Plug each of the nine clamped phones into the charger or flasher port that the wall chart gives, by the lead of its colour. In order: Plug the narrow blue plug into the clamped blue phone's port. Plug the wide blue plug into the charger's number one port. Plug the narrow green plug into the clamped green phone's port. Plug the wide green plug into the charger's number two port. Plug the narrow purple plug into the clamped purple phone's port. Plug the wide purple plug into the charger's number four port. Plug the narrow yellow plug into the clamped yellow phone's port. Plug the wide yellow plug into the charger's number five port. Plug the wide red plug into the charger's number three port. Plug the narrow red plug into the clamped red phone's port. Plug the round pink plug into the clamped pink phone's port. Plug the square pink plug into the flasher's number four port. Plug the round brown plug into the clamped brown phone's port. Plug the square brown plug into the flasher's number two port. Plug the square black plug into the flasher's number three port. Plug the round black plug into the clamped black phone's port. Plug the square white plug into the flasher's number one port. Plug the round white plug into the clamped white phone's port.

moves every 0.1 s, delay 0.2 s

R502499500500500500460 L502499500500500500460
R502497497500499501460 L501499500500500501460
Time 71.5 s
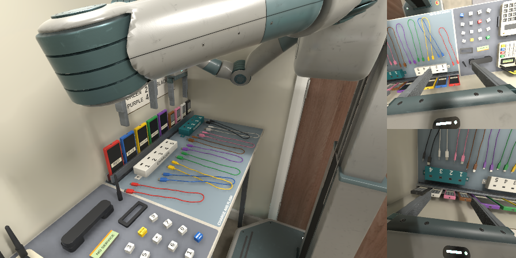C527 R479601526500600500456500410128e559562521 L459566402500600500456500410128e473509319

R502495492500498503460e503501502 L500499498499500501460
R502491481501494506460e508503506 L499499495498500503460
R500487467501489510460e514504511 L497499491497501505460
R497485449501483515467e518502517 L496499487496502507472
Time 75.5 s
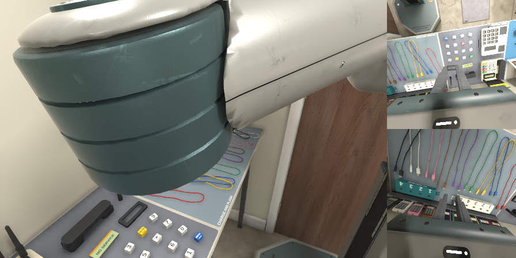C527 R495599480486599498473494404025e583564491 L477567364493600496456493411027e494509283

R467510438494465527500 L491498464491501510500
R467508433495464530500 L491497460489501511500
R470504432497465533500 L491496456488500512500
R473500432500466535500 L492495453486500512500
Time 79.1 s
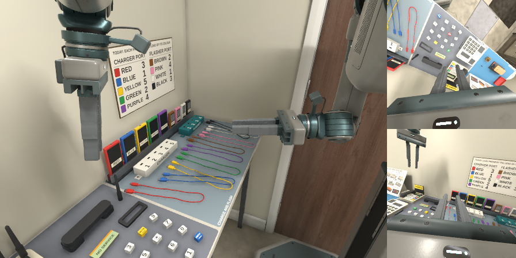C527 R527570390402509517517501599025e644595440 L452557337487599489527493404027e500480271

L500498502502500501500
hold
hold
hold
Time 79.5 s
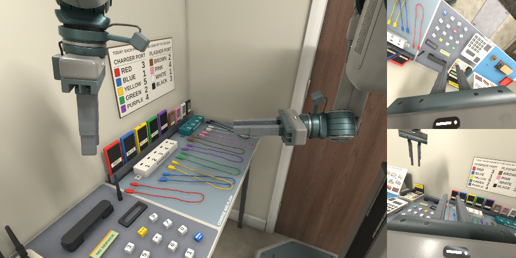C527 R528570390402510517517500599025e644595439 L450556339484599495527499404027e501480269

hold
hold
R503499501 L503498501
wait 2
L502498501
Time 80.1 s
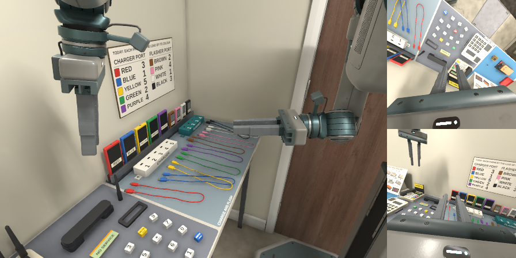C527 R528570390402510517517500599025e644595439 L450556339484599495527500404027e502481268

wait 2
B500499497
B498494485
B495486468
B491479451
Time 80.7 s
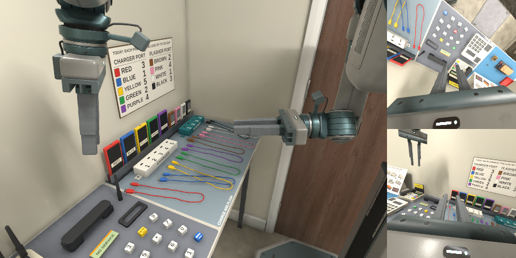C527 R528570390402510517517500598025e645595439 L450555340484599495526500404027e501480269

B489474440
R504498503 B488471432
B488470431
B488472435
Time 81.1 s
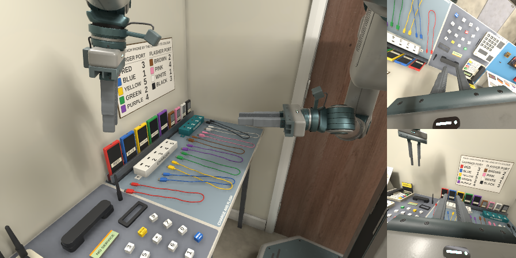C527 R536570408405510529529500596025e658595443 L453556368483599498514500401027e495480291

B490476444
B493483458
B496491476
hold
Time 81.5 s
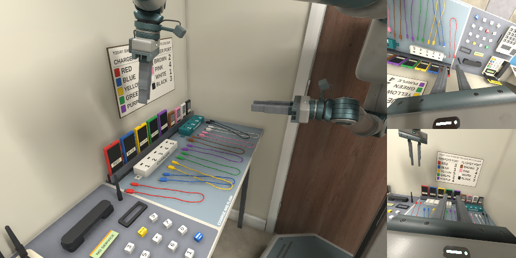C527 R553570432412510546546500589025e679595444 L464555408483599500496499400027e491481324

hold
hold
hold
hold
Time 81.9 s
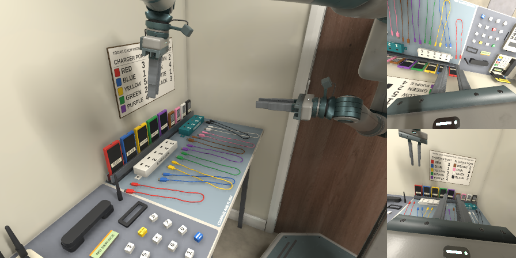C527 R557570437414510550550500587025e683595443 L467555416483599501492499400027e490481332

hold
hold
hold
hold
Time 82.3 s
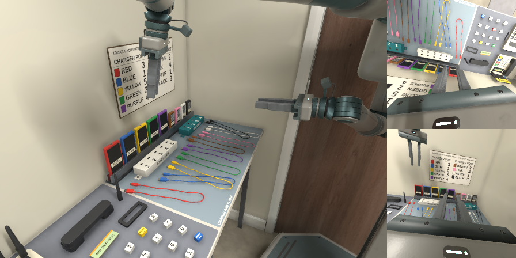C527 R557570437414510550550500587025e683595444 L467555417483599501492500400027e490480332

R501501500 L501500500
R502505500e499506500 L502504501e500506501
R503511501e499512500 L503510501e500512501
R502519500e499521500 L502518500e500521500
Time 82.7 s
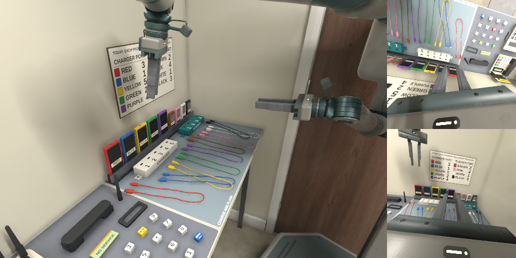C527 R557570437414510550550500587025e683595443 L466556416483599501492500400027e490481332

R501525500e499525500 L502525500e500526500
R501532500e500527501 L501532499e500530500
R501531500e500528501 L501532500e500530501
R502532500e500528501 L502531500e500530501
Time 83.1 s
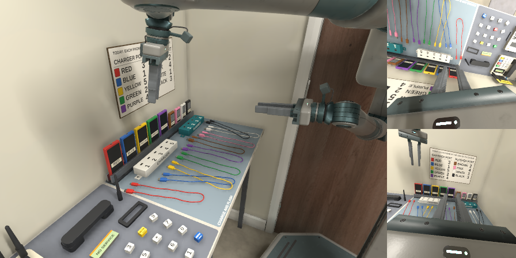C527 R557576437414510550550500587025e683600444 L467561416483599501492500400027e490486332

R502528500e499528500 L502526500e500529501
R502528500e499528500 L502526500e500528500
R502527500e499528500 L501526500e500528500
R501528500e499528500 L501527500e500528500
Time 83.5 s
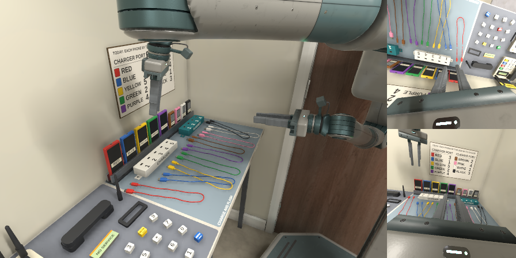C527 R557586437414510550550500587025e684609444 L467571416483599501492500400027e490495332

R501526500e498528499 L501526500e500528500
R501526500e498528499 L502526500e500528500
R501527500e499528500 L502527500e500529500
R502527500e499528500 L502526500e500528500
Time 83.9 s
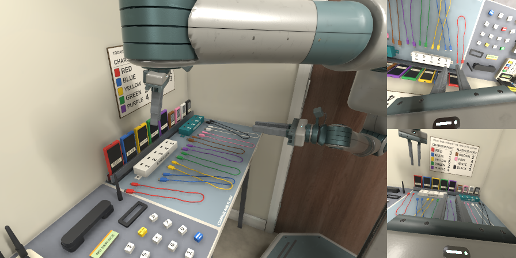C527 R557595437414510550550500587025e684618444 L467580416483599501492500400027e490504332

R502527500e499528500 L501526500e500528500
R502527500e498528500 L501526500e500528500
R501526500e498528500 L501526500e500528500
R501525500e498528499 L502525500e500528500
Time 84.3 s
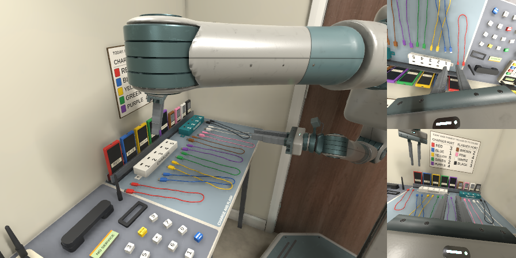C527 R557604437414510550550500587025e684627444 L467589416483599501492500400027e490513332

R501520500e496528498 L502520500e500526500
R501514500e497522498 L502514500e500519500
Re497513499
hold
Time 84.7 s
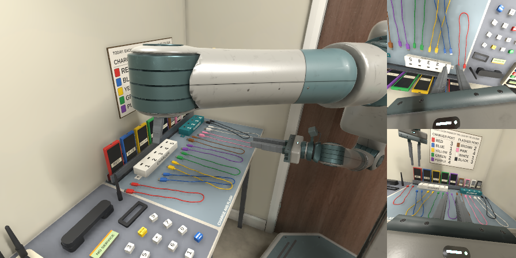C527 R557612437414510550550500587025e684636444 L467597416483599501492500400027e490521332

hold
hold
L502505501500500502500
L504511503501500504500
L507524507501500508500
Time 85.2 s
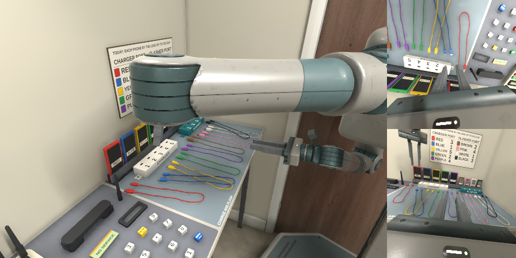C527 R557614437414510550550500587025e683639444 L467599416483599501492500400027e490524332

L510536511501501512500
L512546515501501515500
L514551516502501516500
L513545515502501514500
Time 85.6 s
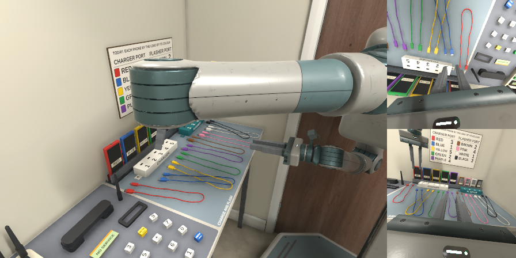C527 R557614437414510550550500587025e683639444 L468605418476597502492500400027e490526334

L511536511502501511500
L507528507501500507500
L504522503501500504500
L502515501
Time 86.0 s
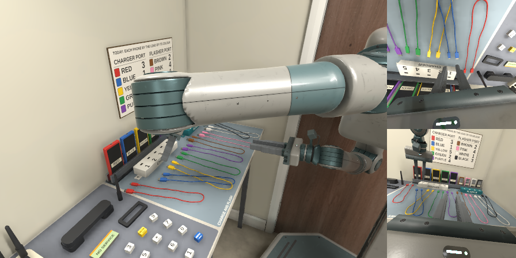C527 R557614437414510550550500587025e683639444 L471620423461592503491499400027e488533340

hold
hold
hold
hold
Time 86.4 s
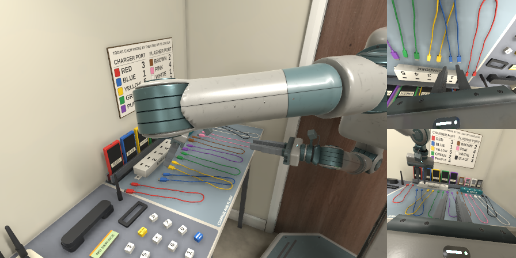C527 R557614437414510550550500587025e683639443 L472626424458591504491500400027e488536343

L501502500500501503495
L500505500501502508500e500504505
Re499500500 L499511500502503515500e499510509
L498514501503504521500
L498517501503505523500
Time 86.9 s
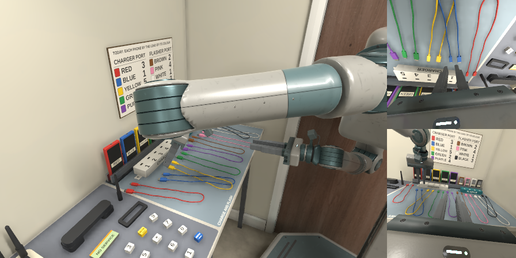C527 R557614437414510550550500587025e683639444 L472627424456590504490500400022e487537343

L498516502503504522500
L500515501503503517500
L501515501
L502513501501501505500
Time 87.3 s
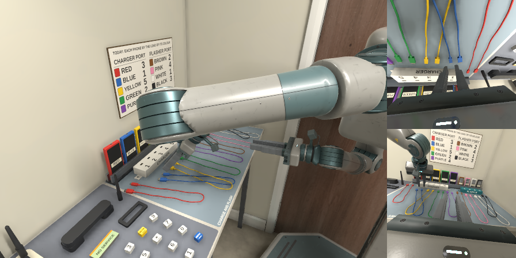C527 R557614437414510550550500587025e683639443 L471632424437577508486499401022e487543347

L501513500
L501510500
L501507500
L501503500
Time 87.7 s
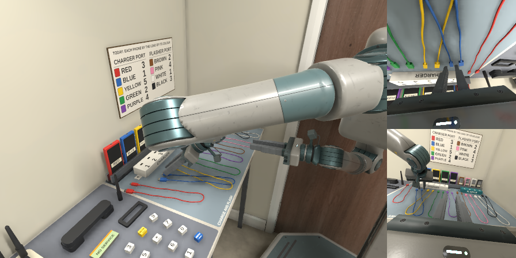C527 R557614437414510550550500587025e683639443 L471637424431571511485500401022e488548349

hold
hold
hold
L501499500500500500478
